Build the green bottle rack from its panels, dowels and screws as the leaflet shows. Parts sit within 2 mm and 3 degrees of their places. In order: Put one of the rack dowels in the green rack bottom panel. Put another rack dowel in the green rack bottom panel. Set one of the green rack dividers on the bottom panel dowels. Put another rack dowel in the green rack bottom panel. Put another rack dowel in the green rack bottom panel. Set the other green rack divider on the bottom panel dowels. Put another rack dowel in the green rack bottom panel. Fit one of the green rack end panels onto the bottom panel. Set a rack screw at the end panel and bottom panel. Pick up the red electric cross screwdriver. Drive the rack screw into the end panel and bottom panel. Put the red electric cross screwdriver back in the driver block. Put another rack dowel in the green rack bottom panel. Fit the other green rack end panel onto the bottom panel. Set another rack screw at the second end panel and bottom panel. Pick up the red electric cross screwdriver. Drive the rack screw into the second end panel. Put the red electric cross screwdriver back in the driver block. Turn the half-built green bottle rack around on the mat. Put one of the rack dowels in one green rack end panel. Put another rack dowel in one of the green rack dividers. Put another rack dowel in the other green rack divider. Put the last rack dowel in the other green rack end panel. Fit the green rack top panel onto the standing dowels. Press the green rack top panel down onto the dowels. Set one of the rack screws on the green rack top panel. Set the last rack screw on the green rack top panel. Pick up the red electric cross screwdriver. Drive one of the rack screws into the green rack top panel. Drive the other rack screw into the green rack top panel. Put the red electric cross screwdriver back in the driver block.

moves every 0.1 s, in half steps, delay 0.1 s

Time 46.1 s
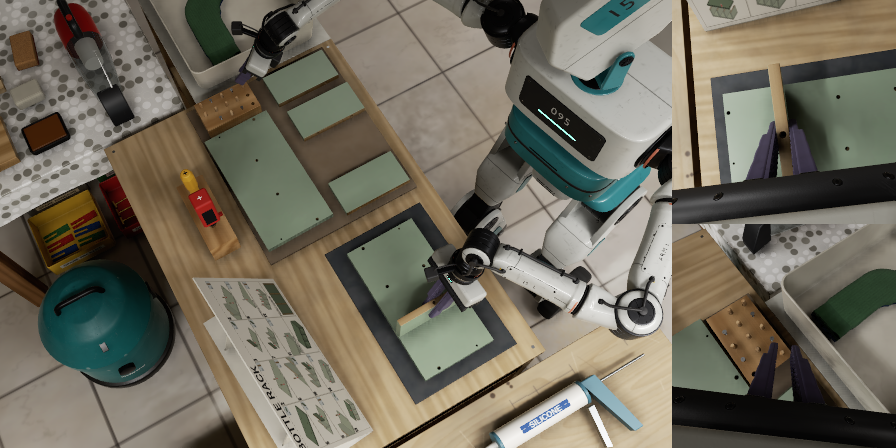C567 R420885517452587513527500596020e514822551 L533886363471594483450500587016e620828342

hold
hold
hold
hold
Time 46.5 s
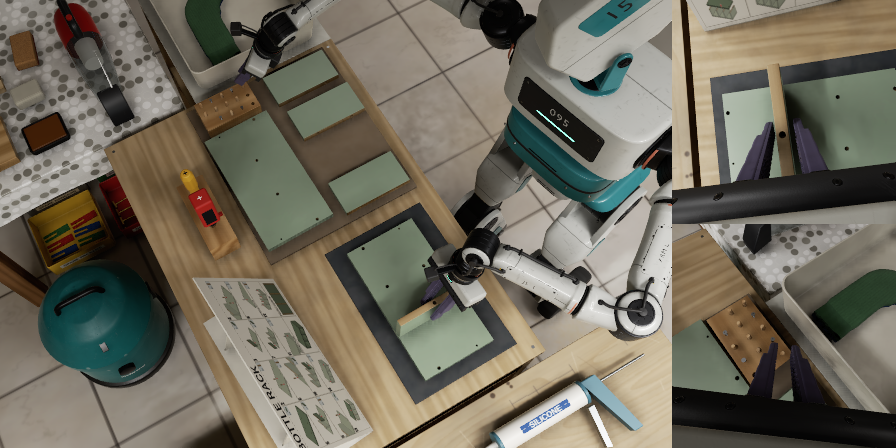C567 R420885517452587513527500596020e514822551 L533886363471594483451500587030e620827341

hold
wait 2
L500474500
L500448500500498500506
L500428500502494499500
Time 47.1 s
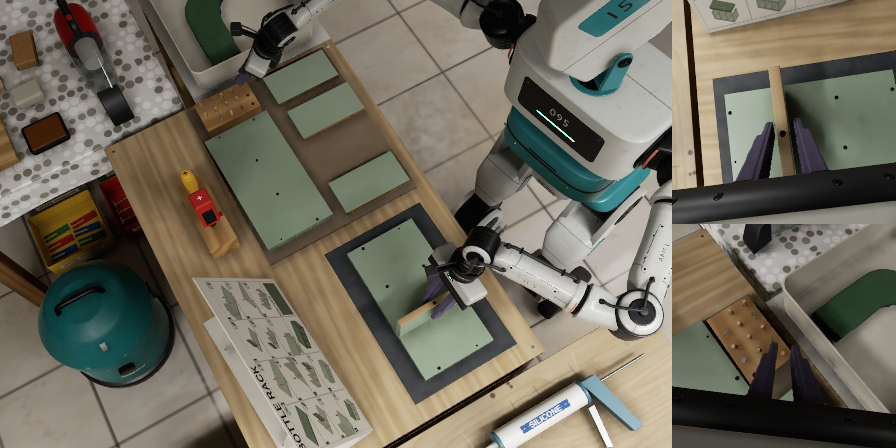C567 R420885517452587513527500596020e514822551 L533882363471594483450500587030e620826341

L501424498504482499532
L503452497512448497500
L504488499521412494531
L504506501525394493500
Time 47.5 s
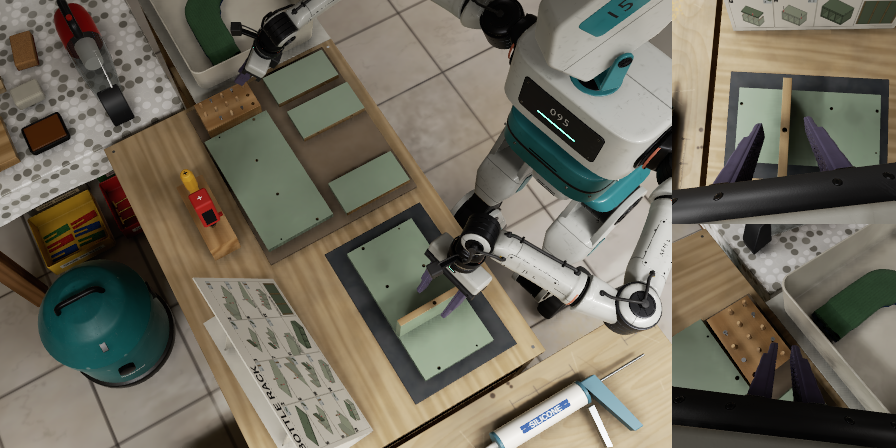C567 R420885517452587513527500596020e514822551 L533870362477596482428496569072e617820343

L505510503525392493525e465500523
L505508503525392493500
L503506503525394493500
L502508506521408494500
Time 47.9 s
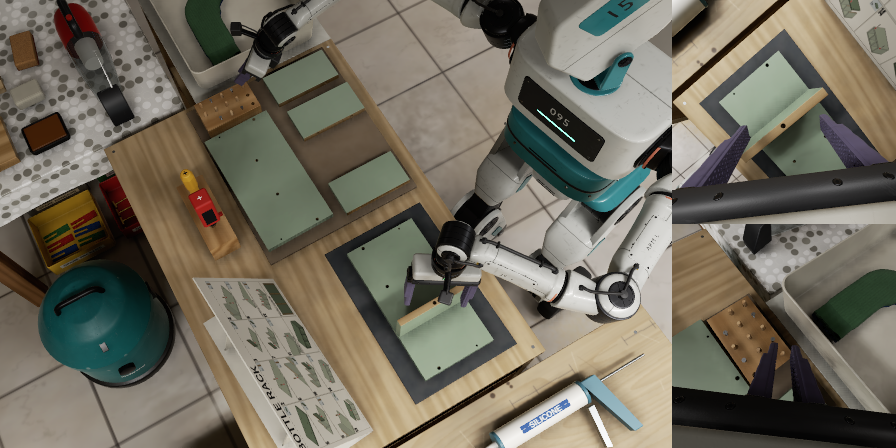C567 R420885517452587513527500596020e514821551 L534871363495599491400495493108e608820348

L501508504515428495500
L501516502510460499500
L500524500
L500518500
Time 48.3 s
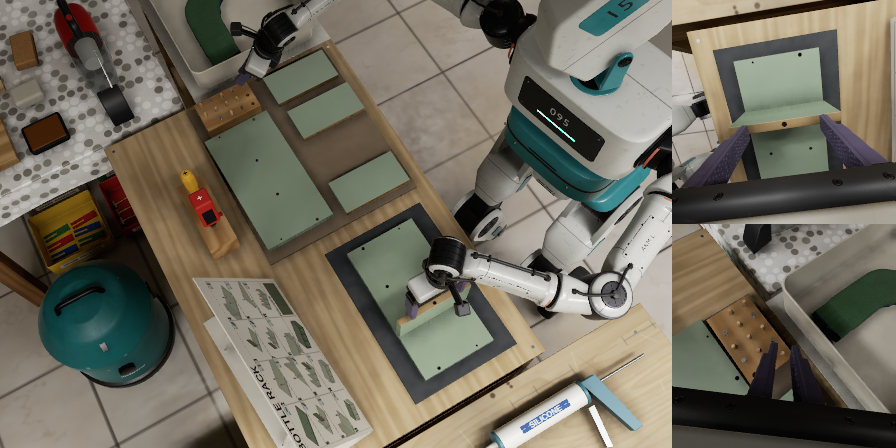C567 R420885517452587513527500596020e514822551 L535874364500600501413500450108e606823350

L500506500
hold
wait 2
L500520500
L500536500501500498500
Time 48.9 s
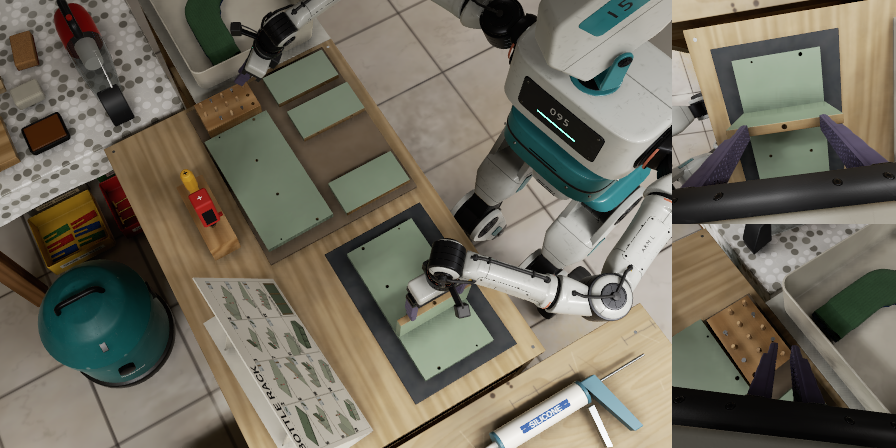C567 R420885517452587513527500596020e514822551 L535875364500600500413500451108e607825349

L502544501505500488500
L505548503510500478500
L509548503513500480500
L509550503508500485500
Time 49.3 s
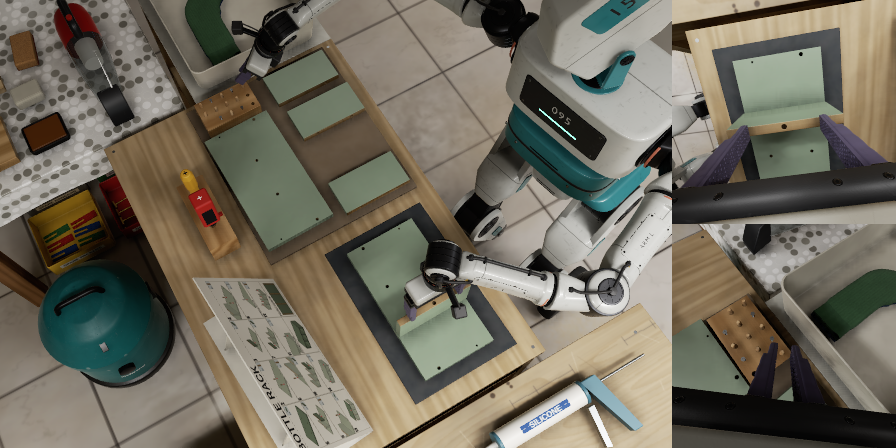C567 R421884517451586513527501596020e514821551 L534875364503600501413503451107e604824351

L507550502503500495500
L504550499497500505500
L497548497495500512500
L493546496491500517500e534524480
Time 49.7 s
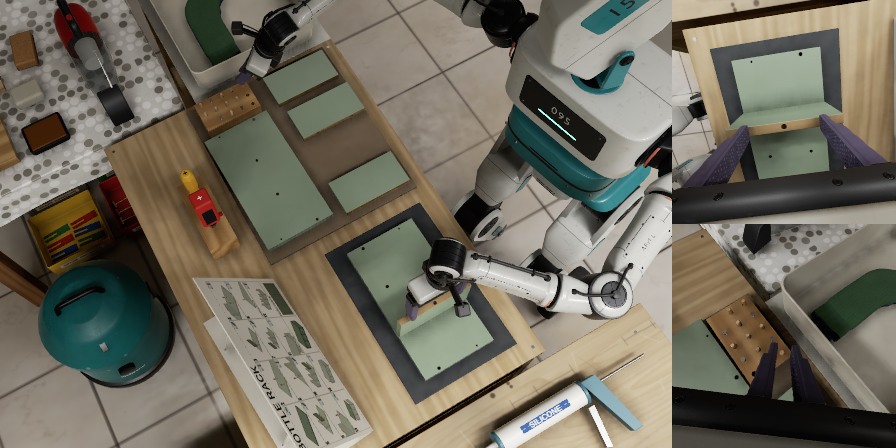C567 R420885517452586513527501596020e514822551 L535876364499600499413499451108e607825349

L492548494491500517500e532522480
hold
L494552495500500500500
L499552496505500490500
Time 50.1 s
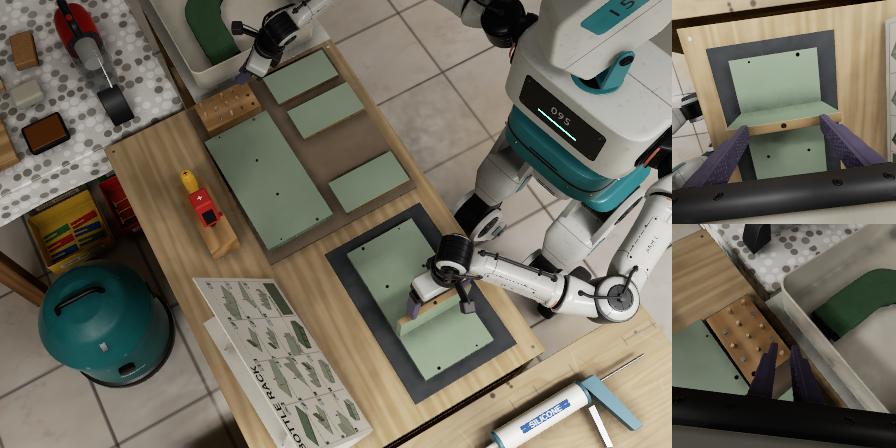C567 R420885517452586513527501596020e514822551 L535875364495600498413495451107e609825348

L502548499506500486500
L507546502511500480500
L509546503513500480500
L509550503509500487500
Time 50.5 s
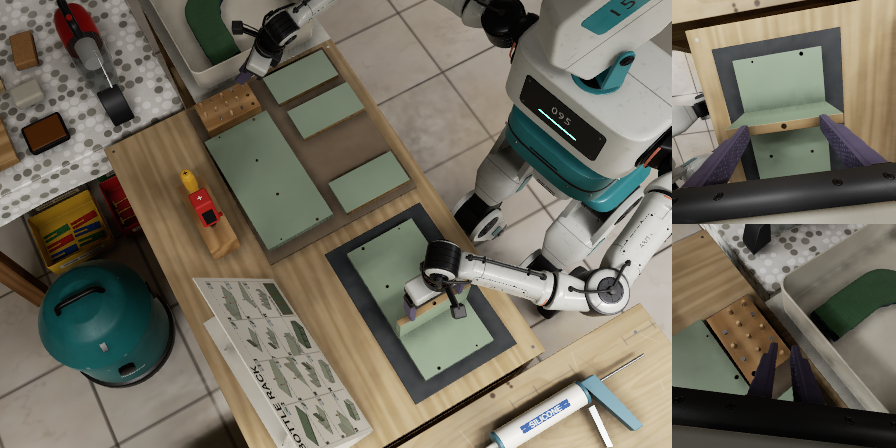C567 R421884517451586513527501596020e514822551 L534876364503600502413504451107e604824351

L506552500501500498500
L504550499497500505500
L499546496495500510500
L494546495489500520500
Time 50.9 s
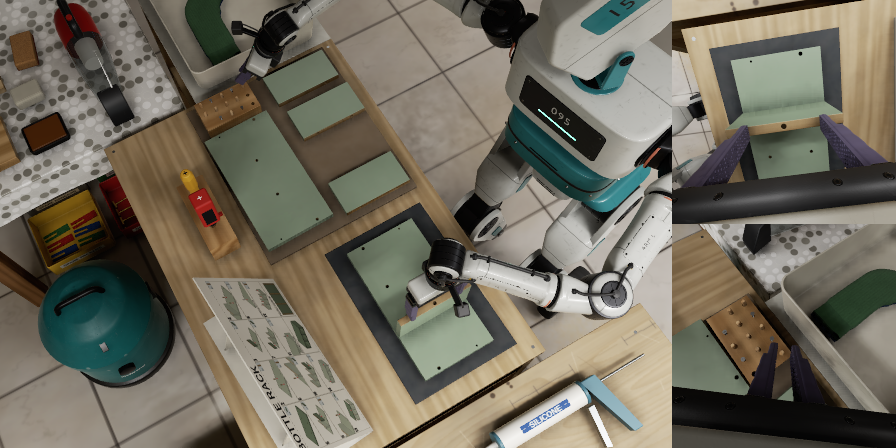C567 R420884517452586513527501596020e514822551 L534877364499600500413499451108e607825349

hold
hold
L496552495500500500500
L499552496505500490500
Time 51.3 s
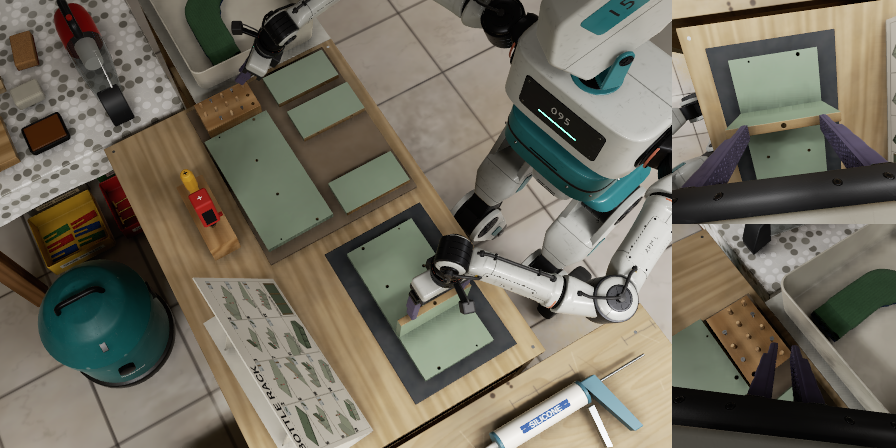C567 R420884517452586513527501596020e514822551 L535876364496600498413495451107e608825348

L504548499508500485500
L509546502511500480500
L509546502511500480500
L509548502508500485500
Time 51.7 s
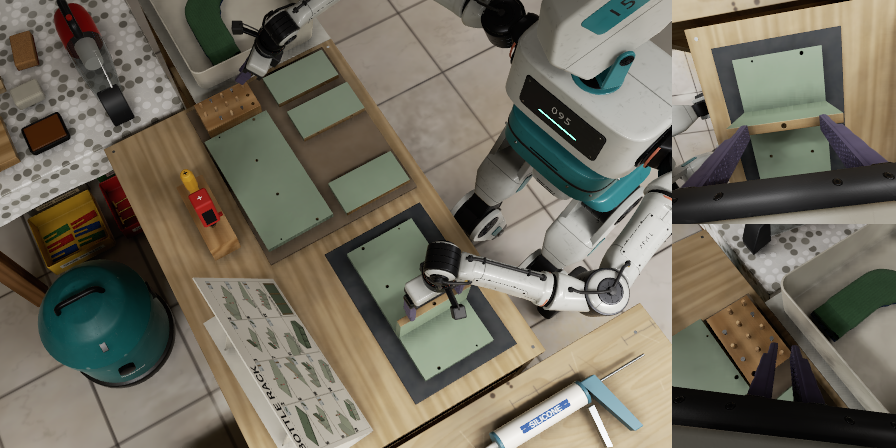C567 R421884517451586513527501596020e514822551 L534876364503600502413504451107e604824351

L506550500503500497500
L504548499497500505500
L499544496493500511500e528522483
L496544495489500520500e535524477
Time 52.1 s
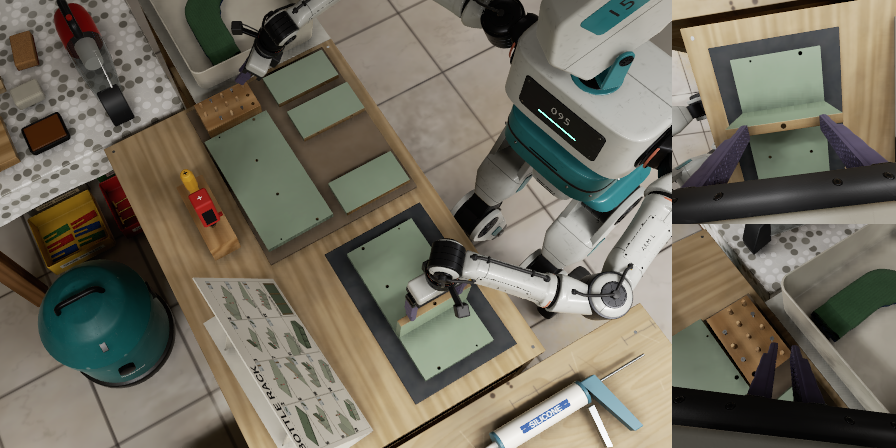C567 R420884517452586513527501596020e514822551 L534877364499600500413499451108e606825350

L494546493491500517500e534524480
L494548493495500510500
L496540495499500502500
L499528496501500498500
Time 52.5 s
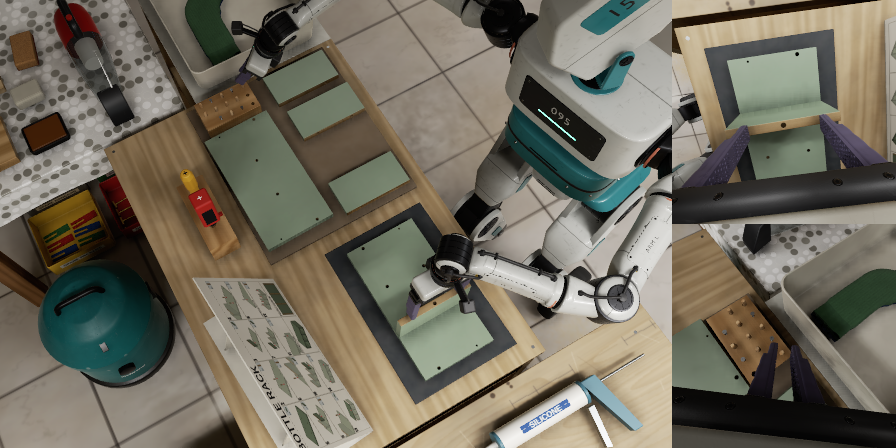C567 R420885517452586513527501596020e514822551 L534876364495600497413494451107e609825348

L499516496501500498500
L501506498500500500500
L501504498500500500500
hold
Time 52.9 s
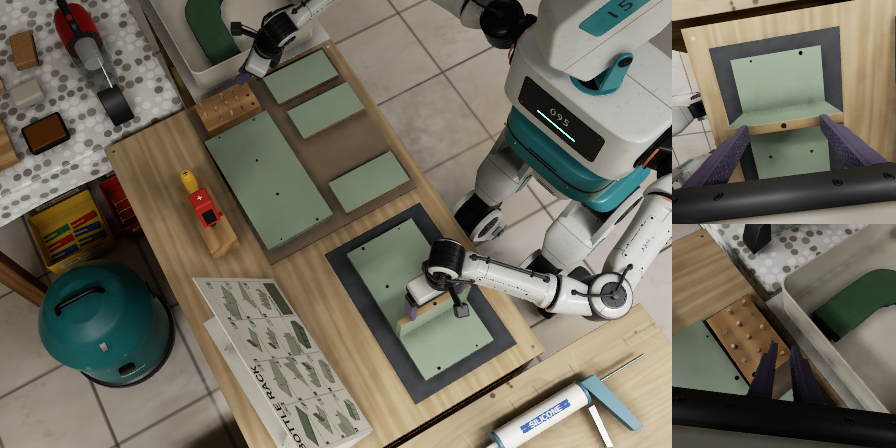C567 R420885517452587513527500596020e514822551 L534877364500600500413500451108e607824349

hold
L501520498
L501534498501498498500
L504542499506498486500
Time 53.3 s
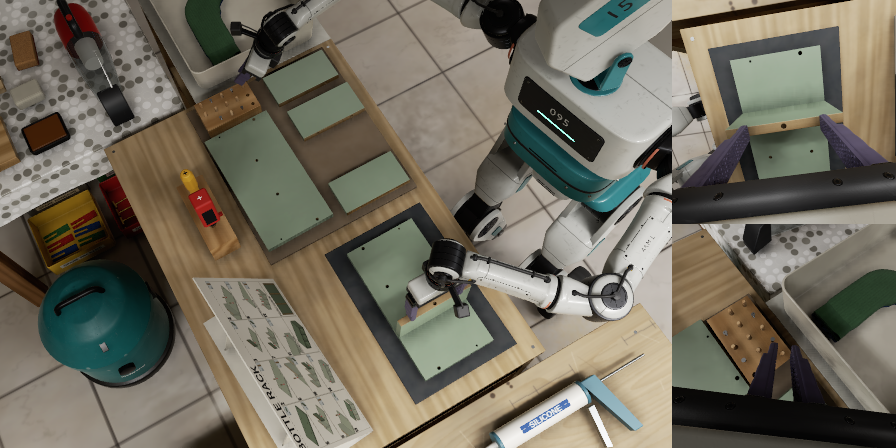C567 R420884517452587513527500596020e514822551 L534877364499600500413499451108e607825349

L507548502513498475500
L511550503512498478500
L511552503
L508554500503500495500
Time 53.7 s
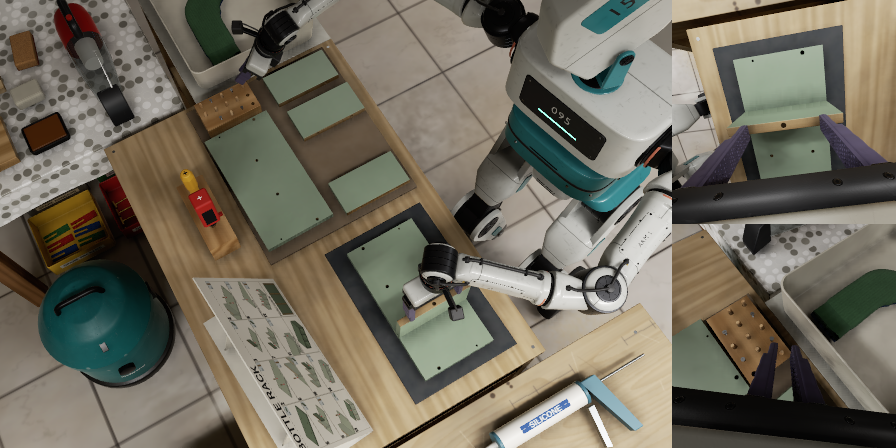C567 R421884518451586513527501596020e514822551 L534877364504600502413504451107e604824352

L505554496495500506500
L501550496493500512500
L496550493489500520500
R499500496502500499500 L494552493491500517500
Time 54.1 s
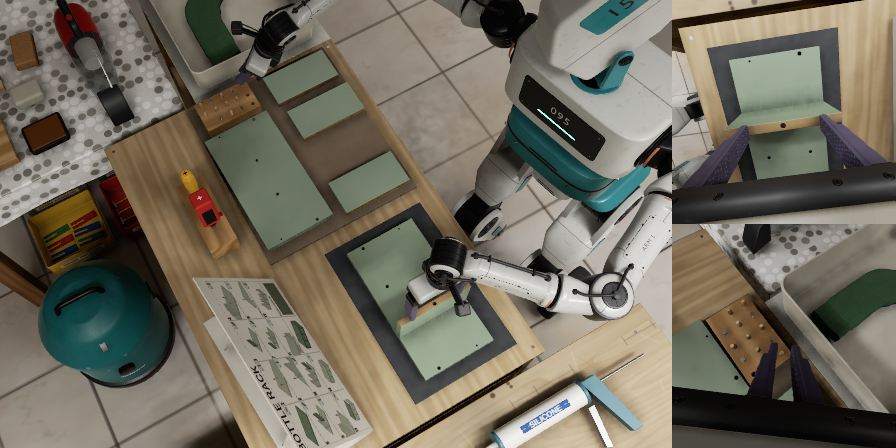C567 R420885518452587513527501596020e514822551 L534877364497600498413497451107e608825349

R497502497 L496556493
L498558494499500498500
L501558498505500488500
L506552498508500483500
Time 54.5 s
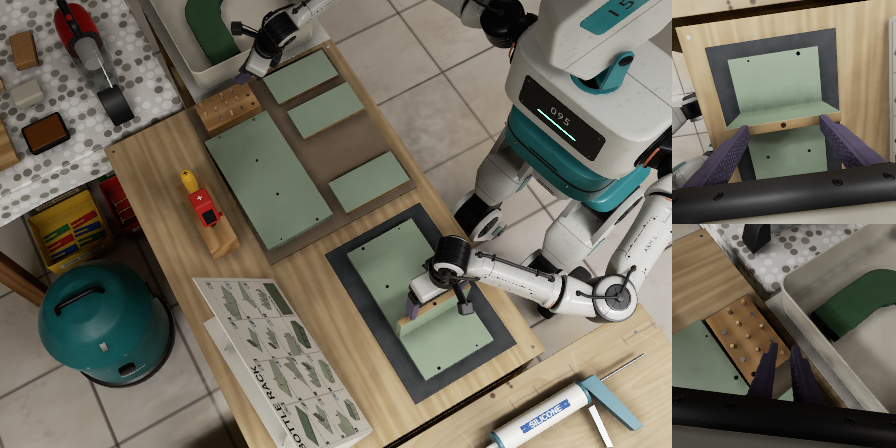C567 R420885517452586514527500596020e514822550 L534877364498600499413498451107e607825349

L510550499513500480500
L511550501513500480500
L511552501
L511540501505500490500
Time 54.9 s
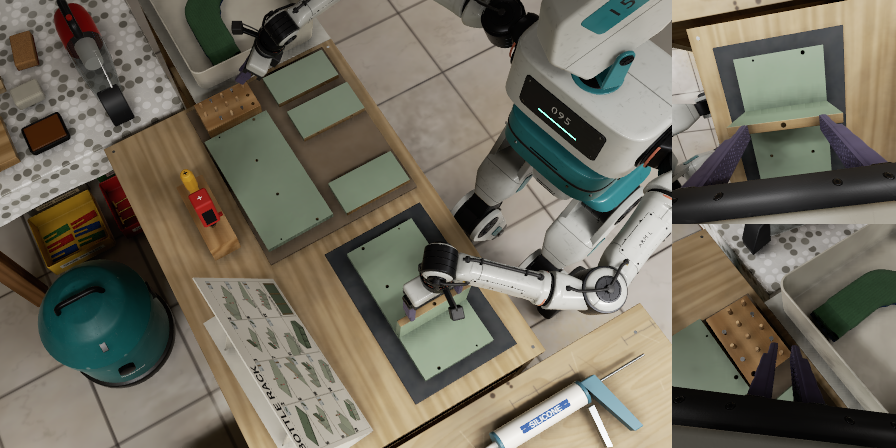C567 R421884518452586514527500596020e514822550 L534877364504600502413504451107e604824352

L508528500503500495500e505506496
L506516498501500498500e503500497
L503506497499500498500e504500499
L504504499500500500500e503500497
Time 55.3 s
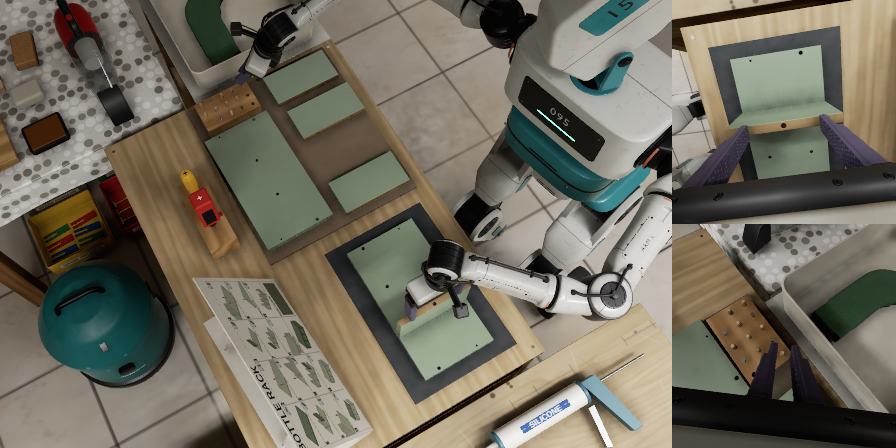C567 R420884517452587514527500596020e514821550 L534877364500600500413500451107e606824349

hold
hold
hold
R494518502
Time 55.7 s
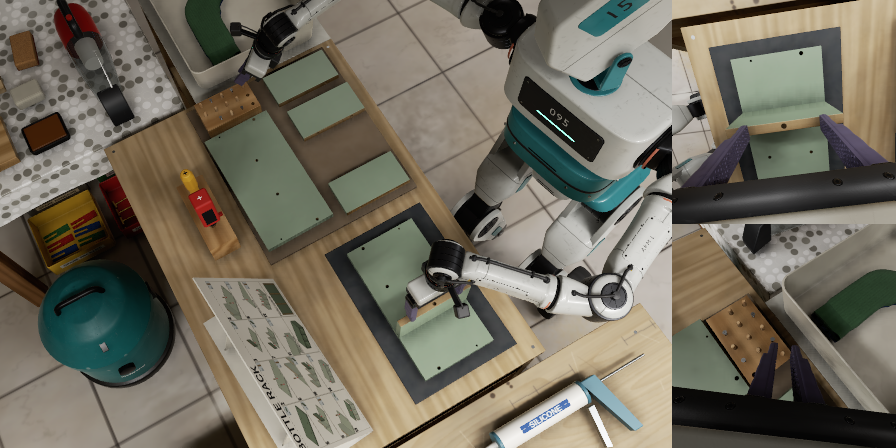C567 R420885517452587514527500596020e514822550 L534877364500600500413500450108e607824349

R488536501
R490540501
R496532499 L499504498
R498520501
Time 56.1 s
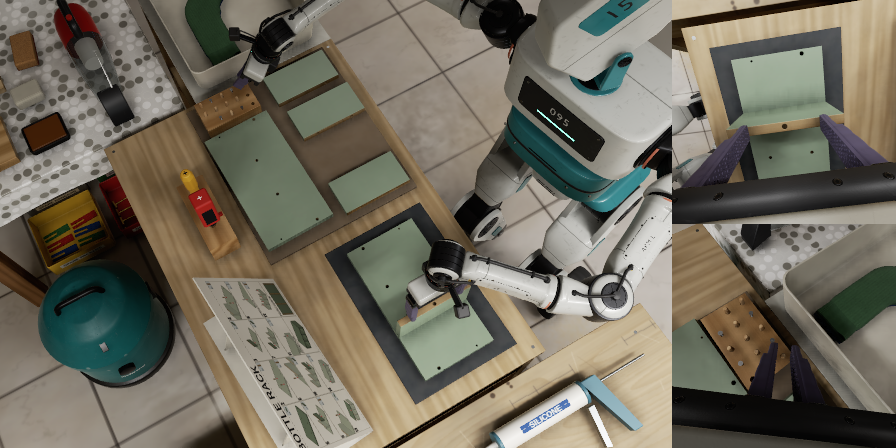C567 R418890517452587514527500596020e513823549 L535877364500600500413500450108e607824349

hold
hold
R502500499500500500480
hold
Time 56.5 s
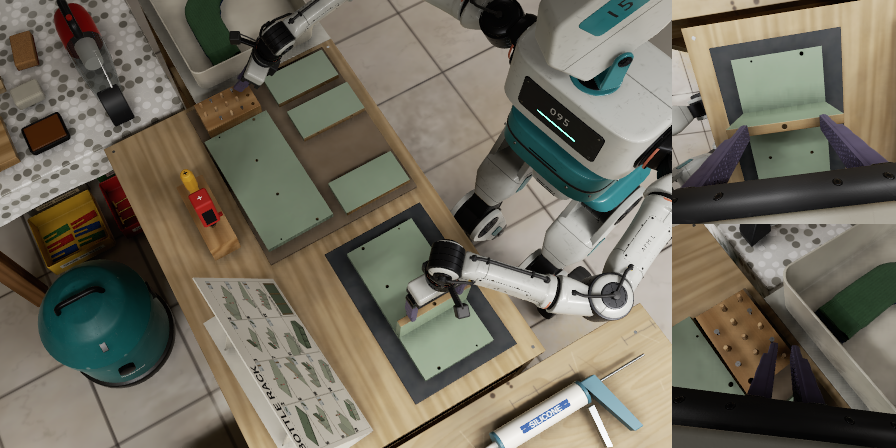C567 R418893518452587514527500596020e513824549 L535877364500600500413500450108e607824349

hold
hold
hold
hold
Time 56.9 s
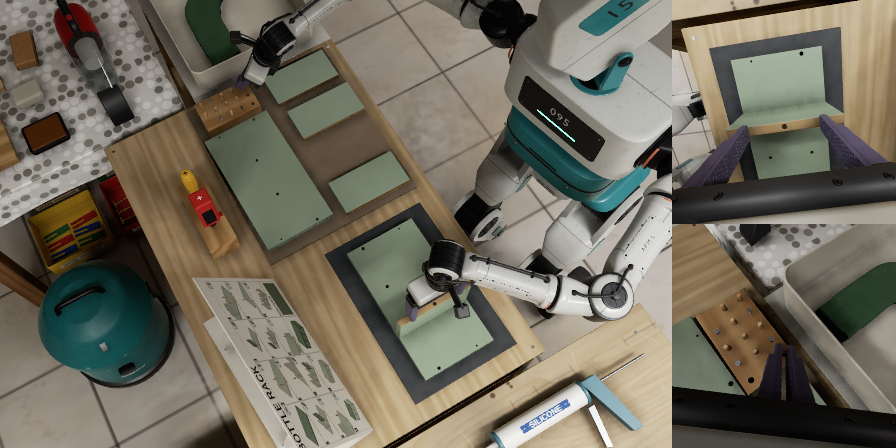C567 R418893518452587514527500596006e513824549 L535877364500600500413500450108e607824349

hold
L500504500
hold
hold
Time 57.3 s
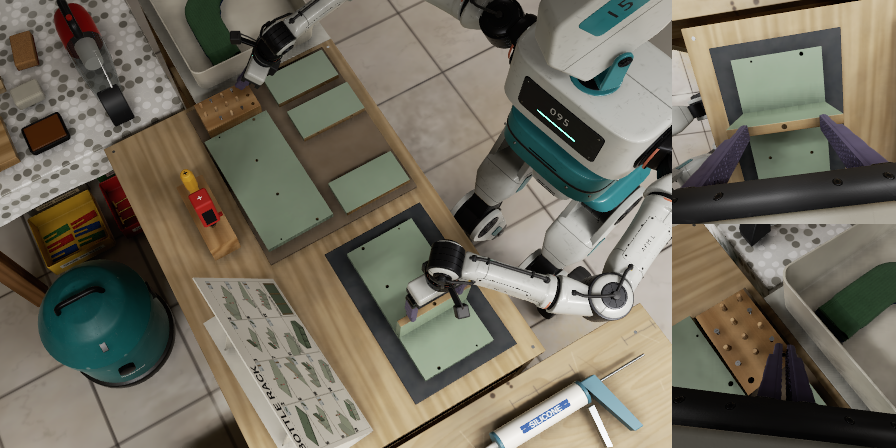C567 R418893518452587514527500596006e513824549 L535877364500600500413500450108e607824349

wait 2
R498498499 L500500500
R498478499 L501482498500502500500
R501456498 L507458496497510505488
R509442489 L528446483490538515500
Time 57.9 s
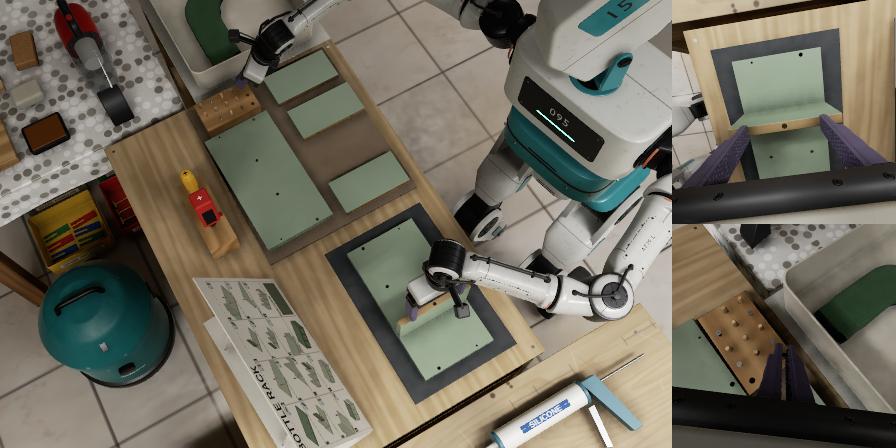C567 R418889517452587514527500596006e513823549 L535875363500600500412500452108e607823349

R521444473500496500500 L552448472485570527465
R544466439500492500500 L565448466482586532500
R567492409500488500500 L571450466481590535460
R576506396500486500500 L570450469479592535476
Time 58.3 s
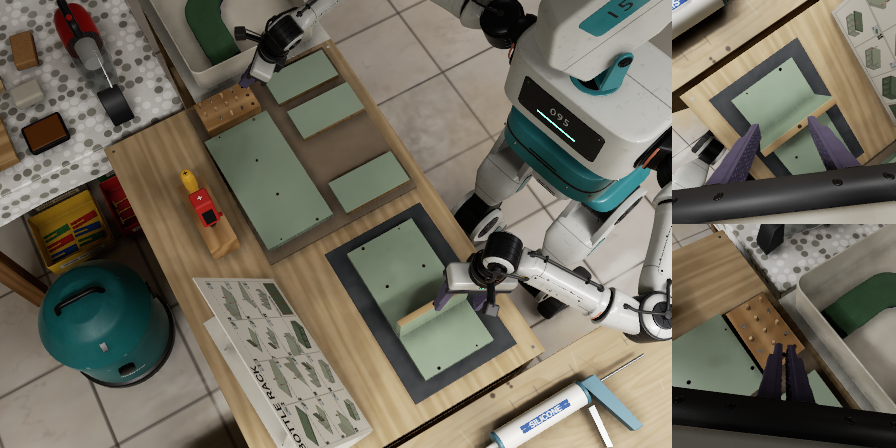C567 R425880508451586512523500597006e514821550 L546863357476597494403477504062e625821339

R577508394499486498500 L571450471479592535491e658504478
R577510394499486498500 L569452473481588533500
R577510394499486498500e475510466 L564456477482580530500
R577508396499486498500 L549466483486562523500
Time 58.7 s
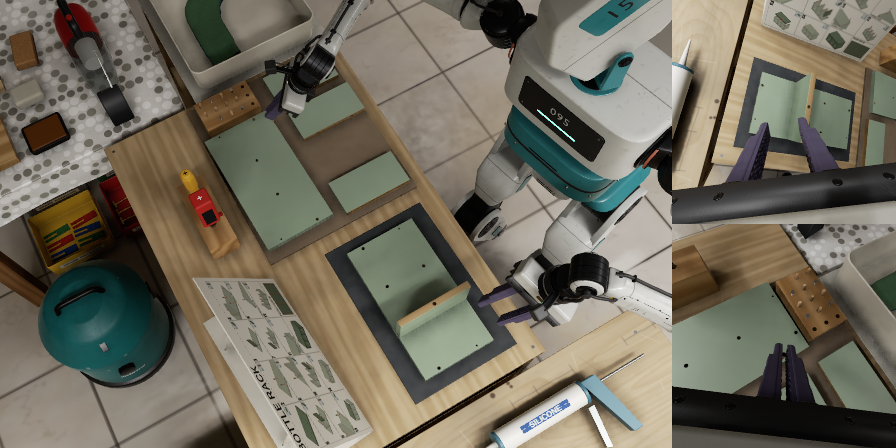C567 R443882484450586506513500599006e512823547 L562852351450587504436460566044e659823333

R576506396500486500500 L532476488490542515500
R575510394499486498500 L515488495495522506500
R577508394499486498500
R577506394500486500500
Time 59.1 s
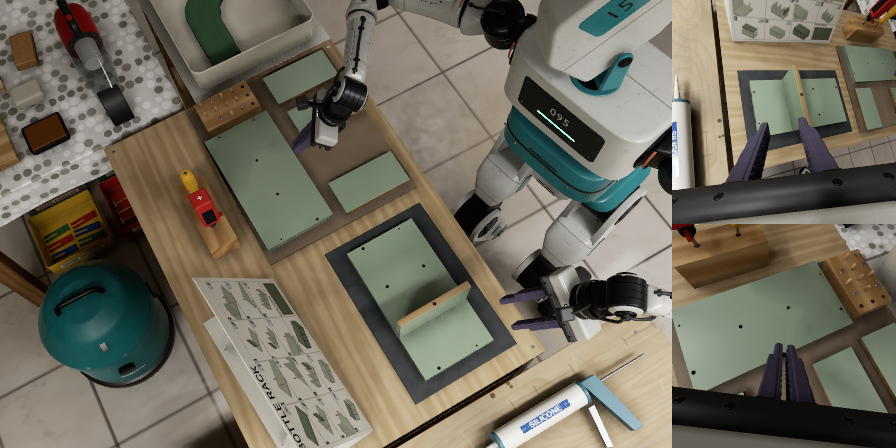C567 R460883461450587501502500600006e506827537 L568847349444582513460460582044e674823336

R577506394500488500500 L500500500500500500500
R577508394499486498500 L499500498
R577508396499486498500
R577506396500486500500e490514395
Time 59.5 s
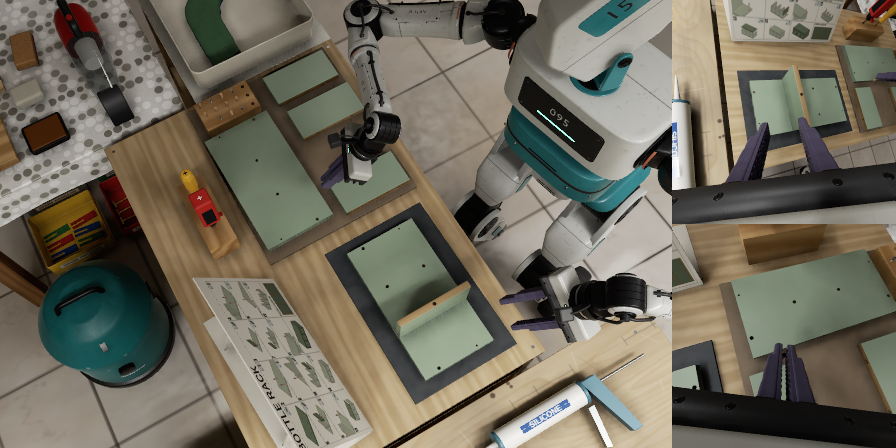C567 R477884438450587496492500600006e500833517 L568847349444582513460460582044e674823336

R577506394500486500500
R577506394498486501500
R577508396498486501500
R577508396500486500500
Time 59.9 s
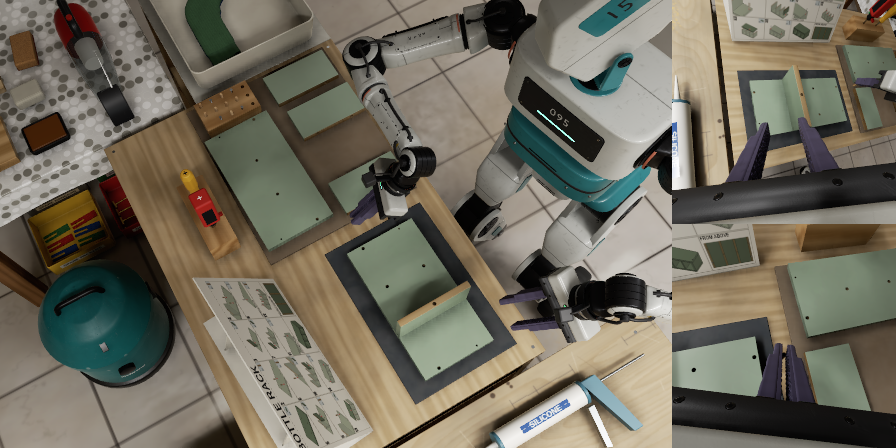C567 R494886415451586491481500598006e499837493 L568847349444582513460460582044e674823336

R577506396499486498500
R574506399499486498500
R567504409498486501500
R550504431498490501500
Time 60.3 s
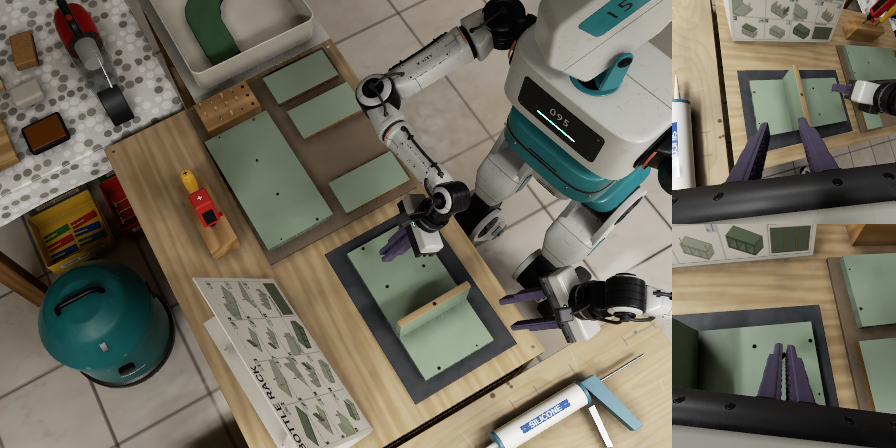C567 R511887392452587487472499596006e506838469 L568847349444582513460460582044e674823336

R534504454498494501500
R518502476
hold
hold
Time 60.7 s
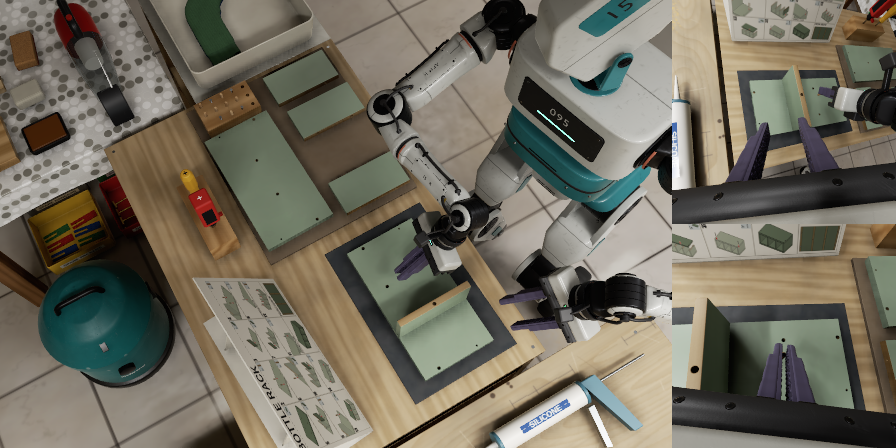C567 R517888384452586484468500595006e512838459 L568847349444582513460460582044e674823336

hold
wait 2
L500502500
hold
hold
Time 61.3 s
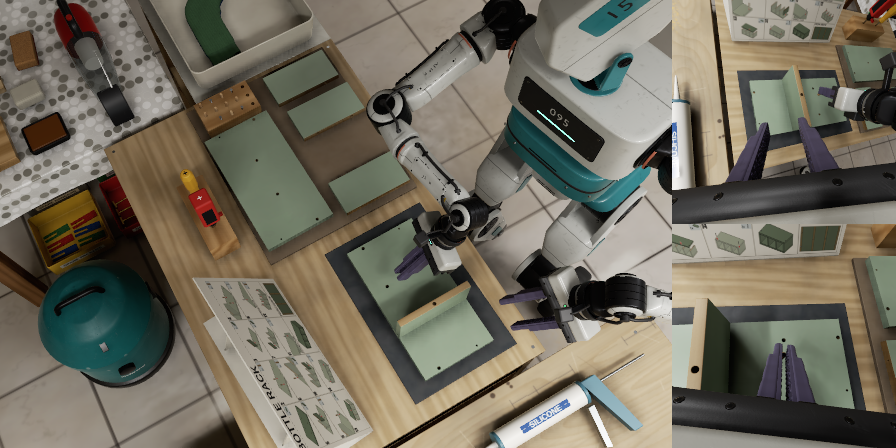C567 R517888384452586484468500595006e512838459 L568848349444582513460460582044e674823336

hold
R484508494
R466516489500498500500
R461522487
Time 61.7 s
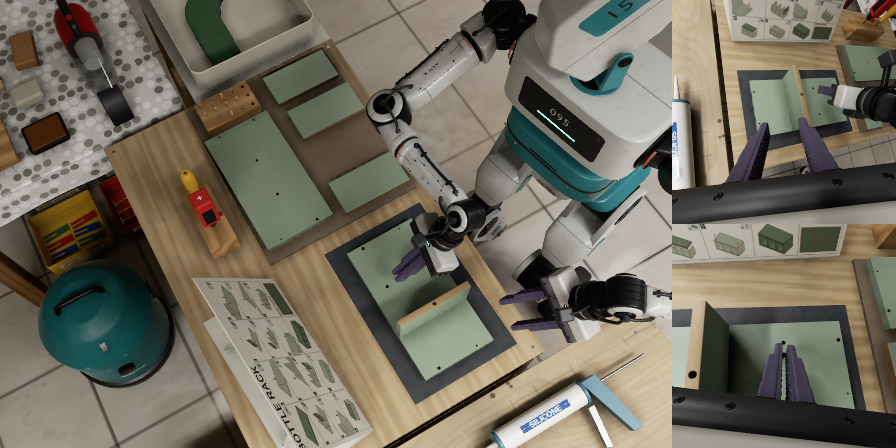C567 R515889383452586484468500595006e512838459 L568848349444582513460460582044e674823336

R467524487
R479522494
R493516498
R498516501
